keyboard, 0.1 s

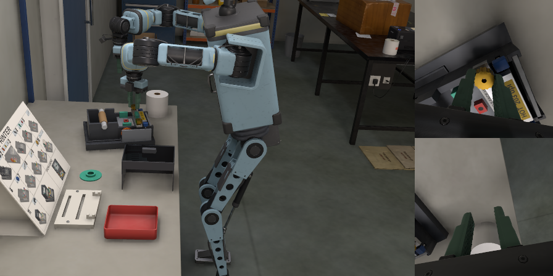R -355 758 2228, 0 100 1, 0 -1 100, 30. L -261 843 2010, 1 100 -1, 90 -1 -43, 25. Base. Camera 959, 3 44 90, 100 -7 0

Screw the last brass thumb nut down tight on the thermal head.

L> e13 x25
